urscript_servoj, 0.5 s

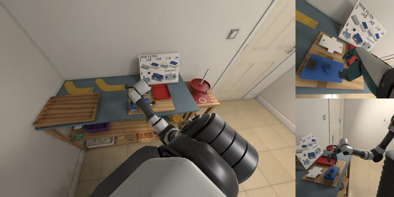R joints 13 13 101 -15 -88 46, 473 -374 945, 0 0 -100, 66 -75 0, 44, tips 15 17 124, 24 77 126, 6 77 125, -10 40 66, -21 39 60. Torso joints 440. Base. Head -41 50. Camera 50 -54 1539, 49 -42 -77, -65 -76 0
servoj([0.2204, 0.2195, 1.7549, -0.2561, -1.5274, 0.7980])
rq_move(137)
set_thumb([0.015, 0.017, 0.124])
set_index([0.024, 0.077, 0.126])
set_middle([0.006, 0.077, 0.125])
set_ring([-0.010, 0.040, 0.066])
set_little([-0.021, 0.039, 0.060])
set_torso([0.440])
set_base([0.000, 0.000, 0.0000])
set_head([-0.7106, 0.8679])

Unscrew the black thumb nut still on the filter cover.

servoj([0.4075, -0.0321, 1.4825, -0.6426, -1.6381, 1.1270])
set_ring([-0.010, 0.041, 0.065])
set_base([0.000, 0.000, 0.0005])
